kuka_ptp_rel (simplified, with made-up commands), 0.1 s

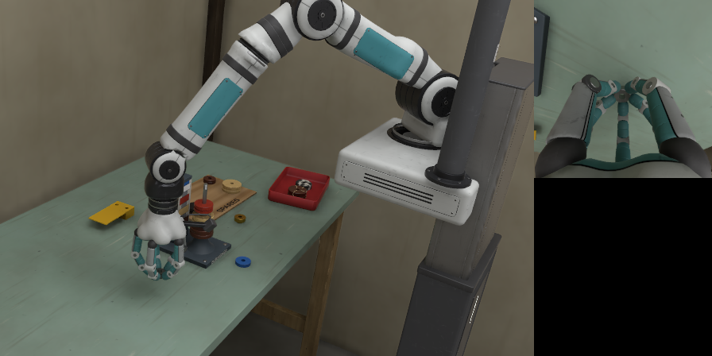R joints -52 56 88 0 35 -20, 421 460 59, 0 0 -100, 31 95 0, 21, tips 0 -19 146, 17 -5 146, 10 14 145, -11 15 145, -18 -6 145. Torso joints 788. Camera -269 1315 789, 43 -80 -41, -85 -52 12

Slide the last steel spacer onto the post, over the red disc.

PTP_REL {A1 1.02, A2 -3.19, A3 2.84, A4 0.00, A5 0.26, A6 -1.56}
GRIP(5.6)
